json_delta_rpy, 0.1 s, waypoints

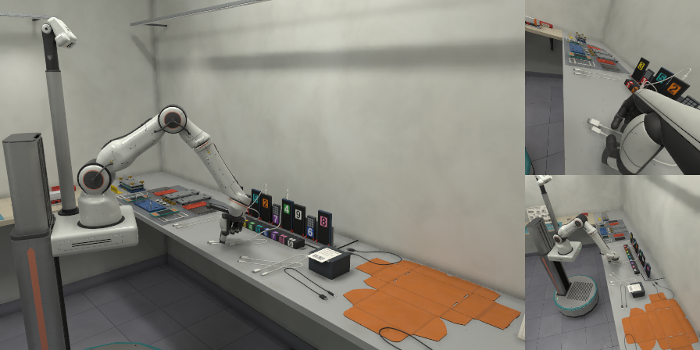R 553 77 805, -21 18 -96, 35 93 10, 4, tips 25 48 154, 26 85 156, 9 62 105, -14 57 94, -31 55 85. Base. Camera 106 -1652 1538, 34 91 -24, 94 -35 -1

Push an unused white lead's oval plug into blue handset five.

{"arm": {"position": {"x": -10.3, "y": 12.4, "z": -10.0}, "thumb": {"thumb_x": 0.0, "thumb_y": 0.1, "thumb_z": 0.0}, "index": {"index_x": -0.1, "index_y": -1.2, "index_z": -0.1}, "middle": {"middle_x": -0.2, "middle_y": -0.7, "middle_z": -0.5}, "ring": {"ring_x": 0.0, "ring_y": 0.0, "ring_z": -0.3}, "little": {"little_x": 0.3, "little_y": 0.0, "little_z": 0.1}}, "base": {"forward": 0.1, "left": -0.1, "turn_left": 0.0}}
